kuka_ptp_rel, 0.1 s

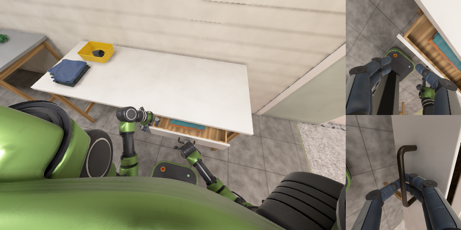R joints -47 -19 106 -2 -86 47, 348 -36 701, 67 0 -74, 74 0 67, 0, tips 0 -5 143, 12 1 144, -12 1 144. L joints 16 -19 139 40 -99 125, 352 217 892, 3 -4 -100, 60 -80 5, 52, tips 0 35 146, 12 -34 147, -12 -34 147. Torso joints 596. Base. Camera 95 14 1583, 47 11 -88, 22 -97 0

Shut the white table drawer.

R: PTP_REL {A1 1.18, A2 0.84, A3 -0.91, A4 -0.28, A5 0.65, A6 -1.18}
R: GRIP(0.3)
L: GRIP(52.0)
